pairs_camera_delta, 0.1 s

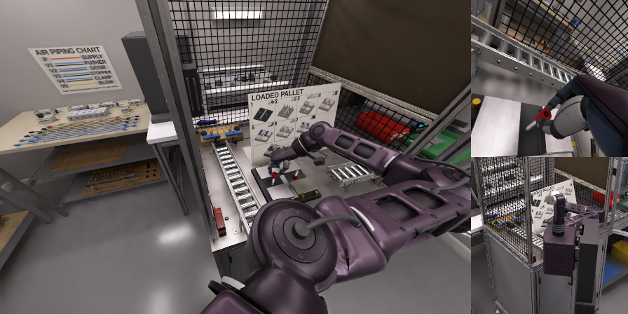R 144 60 574, -10 79 61, -98 -19 8, 5, tips 14 27 104, 13 51 105, 6 37 53, -9 36 47, -18 35 42. Base. Head -60 43. Camera 513, 0 -73 -68

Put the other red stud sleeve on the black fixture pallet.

position x=+1 y=+2 z=+2 grip=-5 thumb thumb_x=+1 thumb_y=+9 thumb_z=-3 index index_x=+2 index_y=-9 index_z=-2 middle middle_x=+0 middle_y=+0 middle_z=+0 ring ring_x=+0 ring_y=+0 ring_z=+0 little little_x=+0 little_y=+0 little_z=+0 | base forward=+0 left=+0 turn_left=+0.0
